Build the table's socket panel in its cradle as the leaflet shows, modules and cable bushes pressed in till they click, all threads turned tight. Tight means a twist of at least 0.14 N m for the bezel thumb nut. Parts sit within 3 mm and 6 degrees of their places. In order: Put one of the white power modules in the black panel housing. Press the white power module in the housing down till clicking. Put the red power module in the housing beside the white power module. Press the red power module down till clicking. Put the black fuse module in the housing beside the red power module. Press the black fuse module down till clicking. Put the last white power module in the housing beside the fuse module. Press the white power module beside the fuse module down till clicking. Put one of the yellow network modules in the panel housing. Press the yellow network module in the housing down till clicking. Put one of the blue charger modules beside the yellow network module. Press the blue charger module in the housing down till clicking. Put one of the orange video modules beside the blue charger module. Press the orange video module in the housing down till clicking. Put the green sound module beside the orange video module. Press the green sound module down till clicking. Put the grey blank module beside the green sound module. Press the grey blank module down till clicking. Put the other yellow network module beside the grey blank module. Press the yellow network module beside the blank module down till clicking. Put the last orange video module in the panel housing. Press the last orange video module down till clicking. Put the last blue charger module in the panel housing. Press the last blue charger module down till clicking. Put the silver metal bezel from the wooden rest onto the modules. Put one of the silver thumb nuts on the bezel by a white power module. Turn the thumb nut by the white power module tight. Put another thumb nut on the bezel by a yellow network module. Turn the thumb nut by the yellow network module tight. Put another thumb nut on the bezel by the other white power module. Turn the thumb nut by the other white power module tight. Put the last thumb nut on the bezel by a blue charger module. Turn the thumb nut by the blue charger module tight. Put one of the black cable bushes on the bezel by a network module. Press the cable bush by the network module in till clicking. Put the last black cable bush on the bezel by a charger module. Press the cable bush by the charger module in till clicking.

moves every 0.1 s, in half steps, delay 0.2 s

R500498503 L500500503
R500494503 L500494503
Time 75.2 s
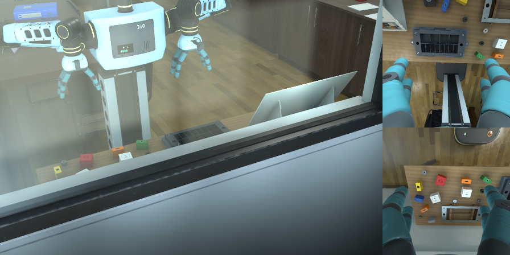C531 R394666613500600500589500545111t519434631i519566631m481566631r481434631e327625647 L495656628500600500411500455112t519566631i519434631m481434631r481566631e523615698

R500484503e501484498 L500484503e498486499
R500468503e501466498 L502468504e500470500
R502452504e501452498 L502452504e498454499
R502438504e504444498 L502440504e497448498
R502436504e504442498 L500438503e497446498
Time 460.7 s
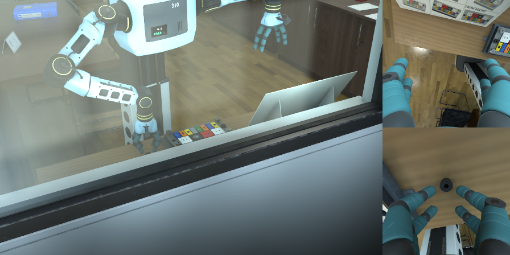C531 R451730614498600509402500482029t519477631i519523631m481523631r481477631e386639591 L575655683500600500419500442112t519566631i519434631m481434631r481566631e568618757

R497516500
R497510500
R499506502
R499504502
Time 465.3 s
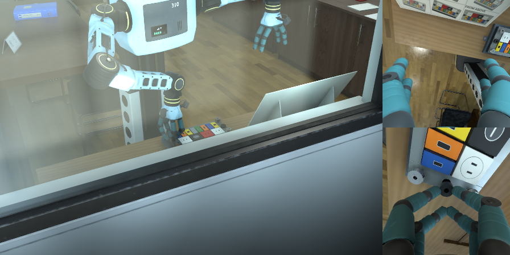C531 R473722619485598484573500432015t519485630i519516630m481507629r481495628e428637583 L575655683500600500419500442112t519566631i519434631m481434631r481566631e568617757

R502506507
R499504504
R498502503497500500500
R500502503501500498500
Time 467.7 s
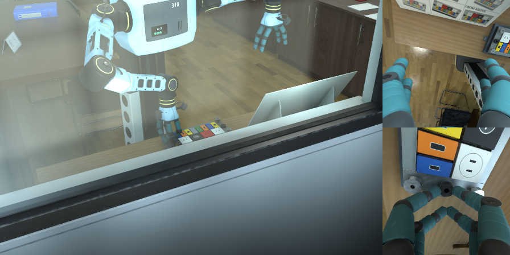C531 R471725620500599484563487423015t519485630i519516630m481507629r481495628e419639583 L576655683500600500419500442112t519566631i519434631m481434631r481566631e568617757

R496502505498526499500
R494504508500552497500
R494504511504570498500
R496506509512578501500
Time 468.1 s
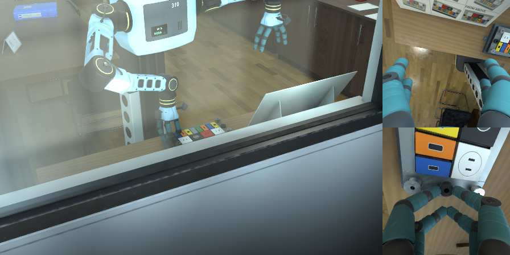C531 R471724621498599484552487415015t519485630i519516630m481507629r481495628e419640583 L576655683500600500419500442112t519566631i519434631m481434631r481566631e568617757

R498506509516580505500
R498506509518576506500
R498506506512554504500
R498504503506528502500
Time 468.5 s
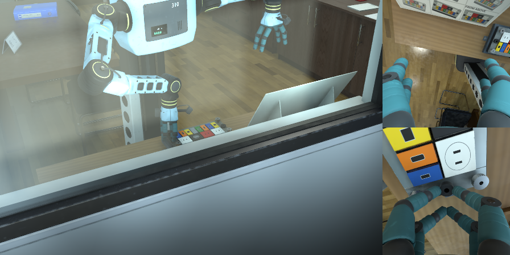C531 R471725622491599495508496400015t519485630i519516630m481507629r481495628e416643585 L576655683500600500419500442112t519566631i519434631m481434631r481566631e568617757

hold
R497504500
hold
Rt500506498i500488496m500493497r500507497
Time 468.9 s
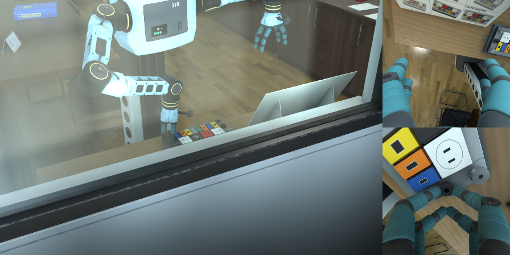C531 R471725623490600499496499400015t519485630i519516630m481507629r481495628e415644585 L576655683500600500419500442112t519566631i519434631m481434631r481566631e568617757

Rt500502499i500496499m500498499r500502499
R497502500t500499500i500501500m500501500r500499500
Rt500497500i500503500m500503500r500497500
Rt500495500i500505500m500505500r500495500
Rt500489500i500510500m500513501r500485501
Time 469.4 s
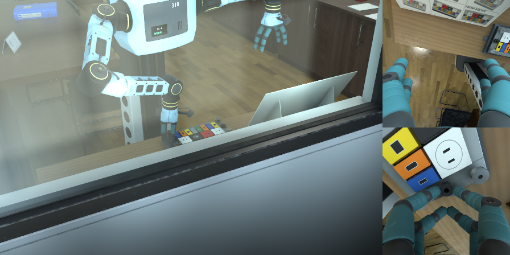C531 R471725623490599499495498400018t518484630i519518631m481508629r481493629e415644585 L576655683500600500419500442112t519566631i519434631m481434631r481566631e568617757

Rt500488501i500511500m500513502r500485502
Rt500489502i500511501m500511502r500487502
Rt500492501i500505500m500507501
Ri500497501
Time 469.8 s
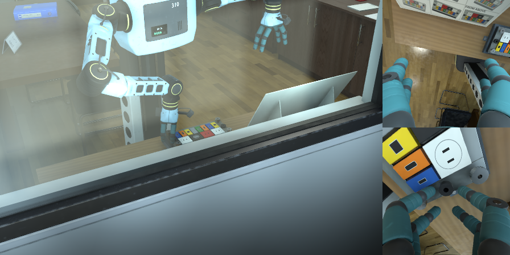C531 R471725623490599499495498400037t518475630i519528631m481521630r481479630e415644585 L576655683500600500419500442112t519566631i519434631m481434631r481566631e568617757

R498500503t500493501i500495500
R498486503r500499500
R500474500t500499501
R501472478501500498500t500504500i500494499m500494499r500506499
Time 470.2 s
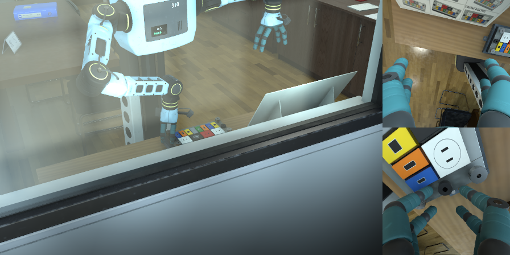C531 R470724623490599499495498400039t518471631i519526631m481524631r481476631e415644585 L575655683500600500419500442112t519566631i519434631m481434631r481566631e568617757

R501482456504500498500t500511498i500489497m500487497r500512497
R499498459t500513497i500484495m500483495r500516495
R498512476t500501500i500503501m500505501r500495501
R498520493
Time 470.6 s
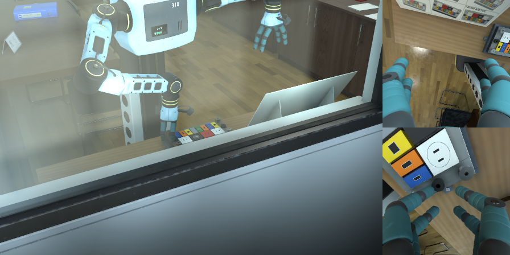C531 R471721617491600501495500400021t518479630i519517629m481514629r481485629e412641584 L576655683500600500419500442112t519566631i519434631m481434631r481566631e568617757

R497522500
R496522502t500497501
R497526500t500496502
R496526499t500494503
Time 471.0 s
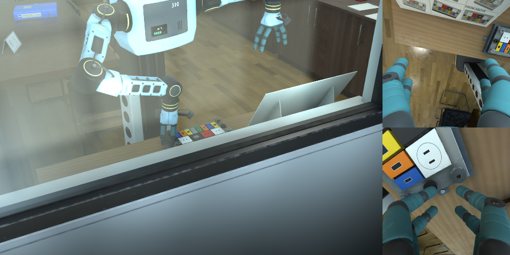C531 R471723617491600501495501400027t518480629i519523631m481524631r481477631e412641584 L575655684500600500419500442112t519566631i519434631m481434631r481566631e568617757

Rt501493504
Rt501491504
Rt501490504
Rt501489505
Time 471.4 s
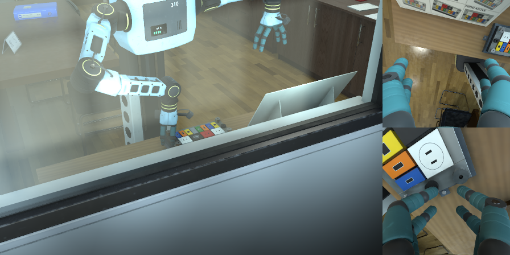C531 R471723617493600502496502400027t518481628i519524631m481524631r481476631e411641584 L575655684500600500419500442112t519566631i519434631m481434631r481566631e568617757

R497518498t501488505
R497498500t501487505
R498476509t501486505
R498468529t500486504
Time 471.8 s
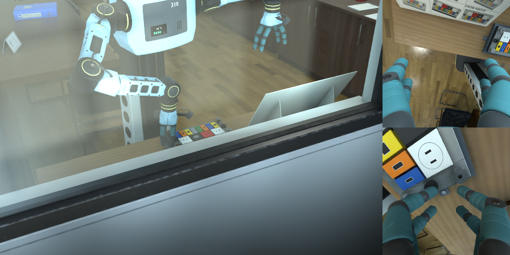C531 R471723616493600502496502400029t519479630i519524631m481524631r481476631e411641584 L575655684500600500419500442112t519566631i519434631m481434631r481566631e568617757

R499466544t500495501
R496478538497500500500t499506498
Rt500508497
Rt500507498
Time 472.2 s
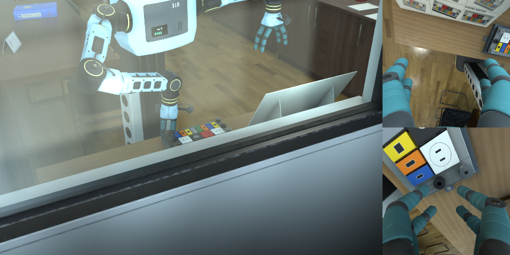C531 R471718622491600500495500400037t519470633i519524631m481524631r481476631e413641584 L576655684500600500419500442112t519566631i519434631m481434631r481566631e568617757

Rt500503499
hold
R497498500t500495500i500506500m500506500r500494500
R500482497t500485500i500517500m500516500r500484500
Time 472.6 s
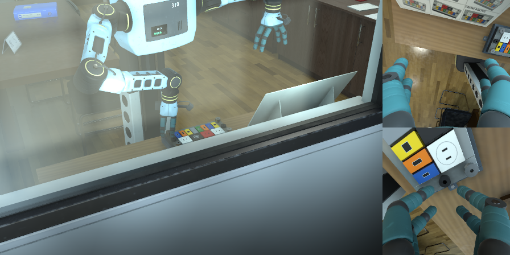C531 R471718622491600501495500400033t519475631i519524631m481524631r481476631e413641584 L576655683500600500419500442112t519566631i519434631m481434631r481566631e568617757

R502464491
R507444480501500496500
R511430473499500494500
R515418464500500493500
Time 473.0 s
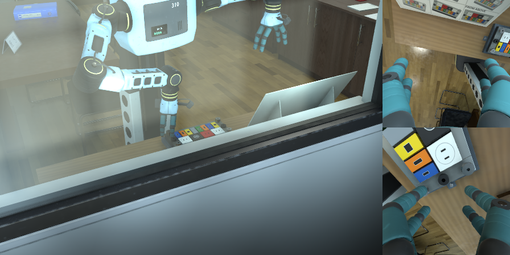C531 R472712621492600501495500400061t519461632i519539631m481538631r481462631e412639583 L576655683500600500419500442112t519566631i519434631m481434631r481566631e568617757

R516414459500500493500
R518414461500500493500r500499500
R516420462499500494500
R514434468499500494500
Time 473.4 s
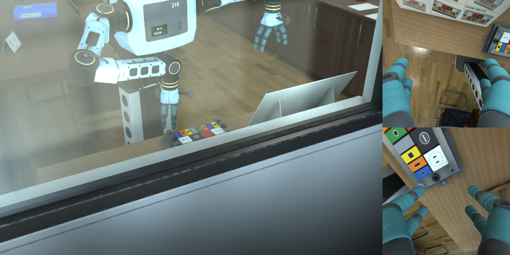C531 R475698614497600501495501400064t519460631i519541631m481540631r481460631e408631581 L576655683500600500419500442112t519566631i519434631m481434631r481566631e568617757

R511450476
R504470485500500497500
R500486493
hold
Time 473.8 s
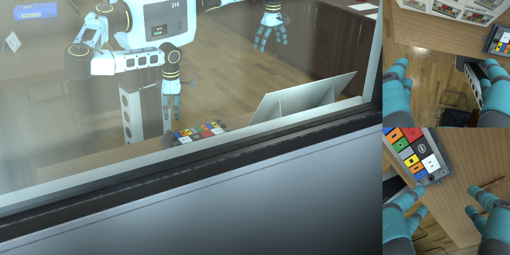C531 R477688609499600500495500400064t519460631i519541631m481540631r481460631e407627580 L576655683500600500419500442112t519566631i519434631m481434631r481566631e568617757

hold
hold
hold
hold
